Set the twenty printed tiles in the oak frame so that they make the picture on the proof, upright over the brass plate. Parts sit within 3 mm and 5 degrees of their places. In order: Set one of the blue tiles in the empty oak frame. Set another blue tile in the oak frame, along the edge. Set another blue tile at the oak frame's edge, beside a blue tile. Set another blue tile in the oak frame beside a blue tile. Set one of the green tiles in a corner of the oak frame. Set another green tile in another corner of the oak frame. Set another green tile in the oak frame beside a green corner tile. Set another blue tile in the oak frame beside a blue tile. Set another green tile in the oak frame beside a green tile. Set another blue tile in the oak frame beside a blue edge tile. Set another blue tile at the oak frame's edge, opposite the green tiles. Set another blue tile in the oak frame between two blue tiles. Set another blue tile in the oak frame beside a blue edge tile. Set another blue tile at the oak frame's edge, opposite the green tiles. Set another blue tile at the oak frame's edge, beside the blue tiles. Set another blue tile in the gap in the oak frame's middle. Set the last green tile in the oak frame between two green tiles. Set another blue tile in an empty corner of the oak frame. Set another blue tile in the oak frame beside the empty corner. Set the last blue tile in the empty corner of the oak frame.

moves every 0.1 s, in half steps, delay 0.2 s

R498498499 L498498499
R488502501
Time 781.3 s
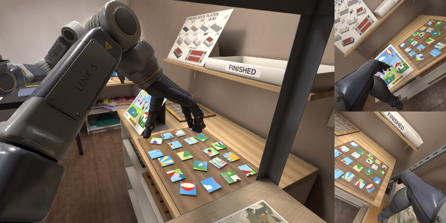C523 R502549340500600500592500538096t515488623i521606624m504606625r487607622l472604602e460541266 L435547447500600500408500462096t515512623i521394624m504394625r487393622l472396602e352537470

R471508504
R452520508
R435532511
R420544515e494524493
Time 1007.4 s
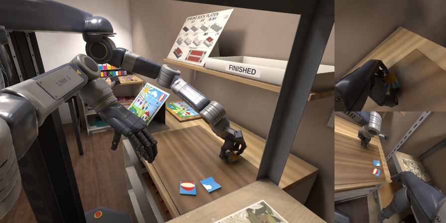C523 R476571350500600500596500473096t515488623i521606624m504606625r487607622l472604602e450527279 L567610393500600500408500461028t516483607i516423608m506456569r491460561l479460555e502539449

L495490502500530500500m500500497l500499498
L492492504500540500500
L487492506500548500500m500499498r499499499l500499499e490490550
L482490508500554500500e489484553
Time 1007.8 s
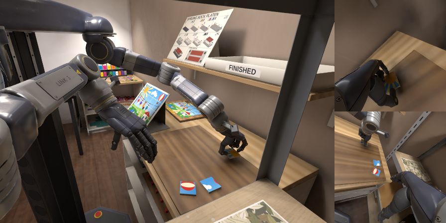C523 R476571350500600500596500473096t515488623i521606624m504606625r487607622l472604602e450528279 L566606393500600500404500474028t516483607i516423608m506456566r491459558l479460553e501538453

L479490510500556500500e484486556
L474494512498556499500e480490554
L465496515498556499500e477486556
L456496520500556500500e478480554
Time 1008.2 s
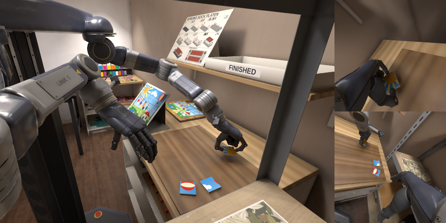C523 R476571350500600500596500473096t515488623i521606624m504606625r487607622l472604602e450527279 L563605394500600501401500513029t516483607i516423608m506455564r490458558l479459552e499535465

L449502524500548500500e474482552
L449506524500538500500
L457508518499524502500
L470508512499514502500
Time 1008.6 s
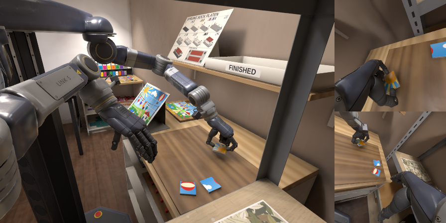C523 R476571350500600500596500473096t515488623i521606624m504606625r487607622l472604602e450528279 L554605399500600500414500552029t516483607i516423608m506455564r490458558l479459552e493531478

L483510506
L493510502
hold
L498500499
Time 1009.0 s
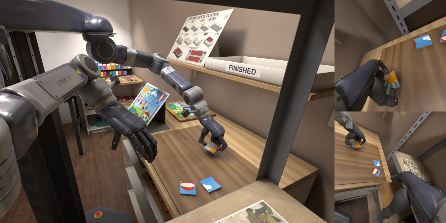C523 R476571350500600500596500473096t515488623i521606624m504606625r487607622l472604602e450527279 L547607402500600500422500562029t516483607i516423608m506455564r490458558l479459552e489531483

hold
L498498499
L498500499
L498506499
L498512499
L498514499
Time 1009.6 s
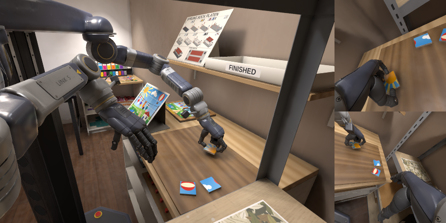C523 R476571350500600500596500473096t515488623i521606624m504606625r487607622l472604602e450527279 L547608402500600500422500562029t516483607i516423608m506455564r490458558l479459552e489532483

L498514499
L498510499
L498506499
hold
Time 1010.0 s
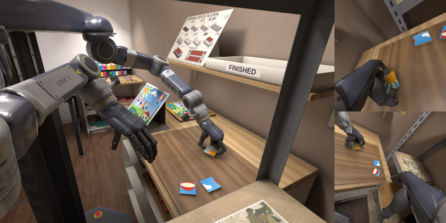C523 R476571350500600500596500473096t515488623i521606624m504606625r487607622l472604602e450527279 L547611402500600500422500562029t516483607i516423608m506455564r490458558l479459552e489534482

hold
hold
L497498501t500498499i500502499
L497496501t500501500i500501500
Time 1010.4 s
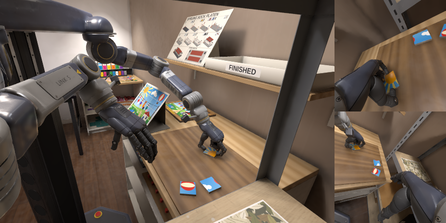C523 R476571350500600500596500473096t515488623i521606624m504606625r487607622l472604602e450527279 L547612402500600500422500562029t516483607i516423608m506455564r490458558l479459552e489534482

L498492499t500502500i500498500
L498488499t499503502i499497502
L498484499t499504504i499495505m500501502r500501502l500501501
L497480501m500501505r500500503l500500503
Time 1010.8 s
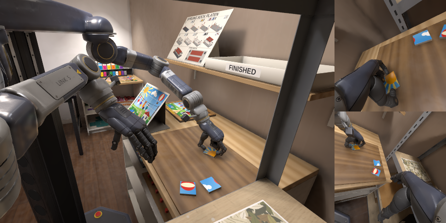C523 R476571350500600500596500473096t515488623i521606624m504606625r487607622l472604602e450527279 L547611402500600500422500562030t516484607i516423608m506455564r490458558l479459552e489534482

L497480501t500503503m500501507r500500504l500501503e506484500
L498482499t500501501m500500506r500500502
L497486497501492498500m500500505r500500502l500500502
L498492499503482499500r500500502l500500502
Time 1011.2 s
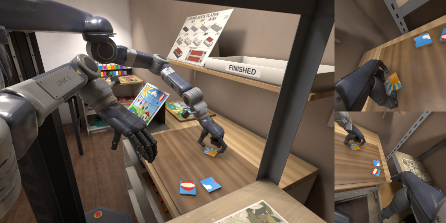C523 R476571350500600500596500473096t515488623i521606624m504606625r487607622l472604602e450528279 L547607402500600500422500562036t515488611i515418613m506457570r490459561l478460555e489532483

L498496499503470499500m500500502
L498496499505460498500r500500502l501500502
L498494499505450498500r500500502e508530471
L499494497505444498500
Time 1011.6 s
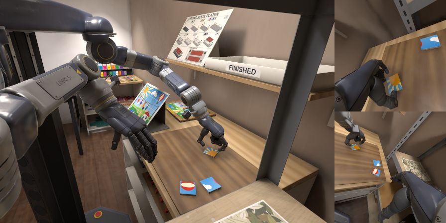C523 R476571350500600500596500473096t515488623i521606624m504606625r487607622l472604602e450528279 L547606402501600502412500547036t515488612i515418613m506457574r490459563l478460557e489534482

L499496497507442498500l500501501
L499498497507442498500r500501501e524520445
L499498497509442499500
L500500500508442501500r500501501
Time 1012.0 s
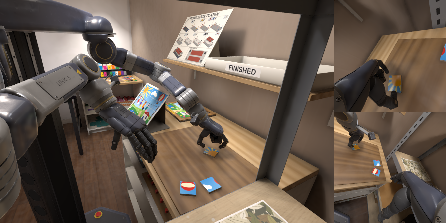C523 R476571350500600500596500473096t515488623i521606624m504606625r487607622l472604602e450527279 L548605402500600506400500507036t515488612i515418613m506456574r490459565l478461559e491541475

L500502500506442502500e522510434
L500500500508442503500
L500500500508442503500
L498504499506444502500
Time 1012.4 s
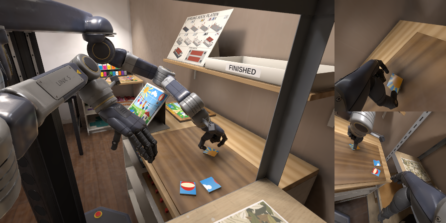C523 R476571350500600500596500473096t515488623i521606624m504606625r487607622l472604602e450527279 L548605402495599510407500463036t515488612i515418613m506456574r490460566l478461559e496544462

L498504499505452504500
L499502502505462504500e509496452
L499502502504472501500
L499502502502482501500
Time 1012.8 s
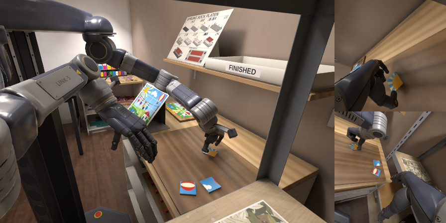C523 R476571350500600500596500473096t515488623i521606624m504606625r487607622l472604602e450527279 L548606401488599511429500430036t515488612i515418613m506456574r490460566l478461559e499546448

L499502502500492500500
L500504500
L497504501
L497502501
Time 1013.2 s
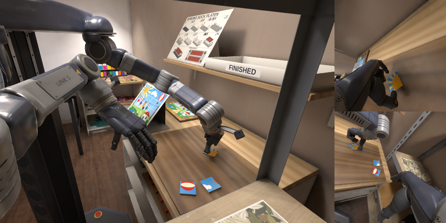C523 R476571350500600500596500473096t515488623i521606624m504606625r487607622l472604602e450527279 L548607402486598511438500422036t515488612i515418613m506456574r490460566l478461559e500545443

hold
hold
L499508502500498500500
L499516502
L500518500
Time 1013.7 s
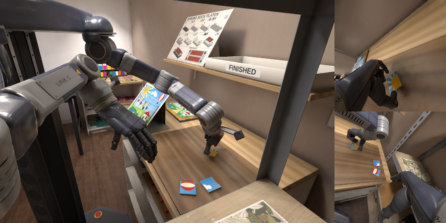C523 R476571350500600500596500473096t515488623i521606624m504606625r487607622l472604602e450527279 L548607402487598511438500422036t515488612i515418613m506456574r490460566l478461559e499545443

L500514500
L498510499
L497506501
hold
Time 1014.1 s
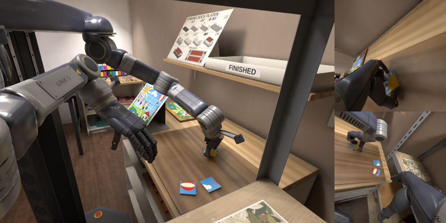C523 R476571350500600500596500473096t515488623i521606624m504606625r487607622l472604602e450527279 L548611402486598511438500421036t515488612i515418613m506456574r490460566l478461559e499547441

L497502501
hold
hold
Lt501495495i501505495
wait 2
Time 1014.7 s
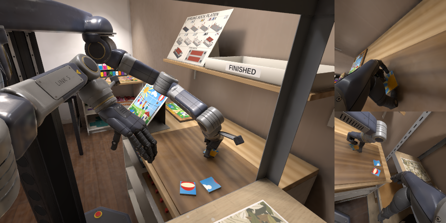C523 R476571350500600500596500473096t515488623i521606624m504606625r487607622l472604602e450527279 L548612402487598511438501421036t515488612i515419613m506456574r490460566l478461559e499547441

Lt499500500i500499500
Lt500498501i500502501m500500499r500500498l501500499
Lt500497501m500500497r500500497l501499497
L497496501t501497499i500504499
L497492501i500503499m500500497r500500497l501500497
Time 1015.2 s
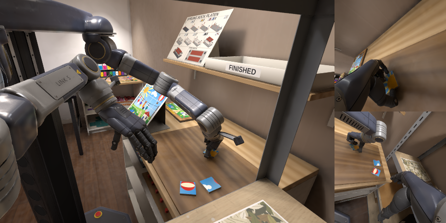C523 R476571350500600500596500473096t515488623i521606624m504606625r487607622l472604602e450527279 L548612402486598511438500421030t515484608i516422609m506456574r490460566l478461559e499547441

L499484502m500500497r500500497l500500498
L499472502t500496499i501503498m500500497l500500498
L501472509m500500497r500500497l500499498
L506482525500502500500t500495499i501505498m500500497r500499498l500499498e504488523
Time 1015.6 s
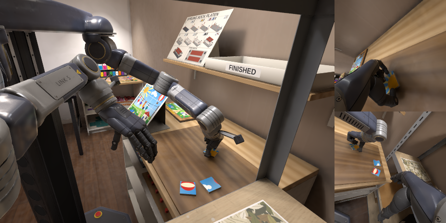C523 R476571350500600500596500473096t515488623i521606624m504606625r487607622l472604602e450527279 L548611402486598511438500421028t516483607i516423608m506456570r490460562l479461555e499547442

L514490550500504500500m500500497r500499498e502490541
L519496571500506500500m500499498l500499499e494496557
L522498591500508500500r500499499e486496572
L524498609500510500500e478494583
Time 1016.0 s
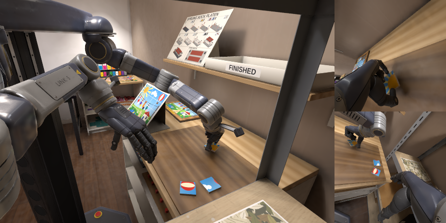C523 R476571350500600500596500473096t515488623i521606624m504606625r487607622l472604602e450528279 L550607407487598511437500422028t516483607i516423608m506456566r490459559l478459553e499545447

L526498616500512500500e471494585
L521498618500512500500e466494581
L518498619500510500500e463492578
L514498618500510500500e459490572
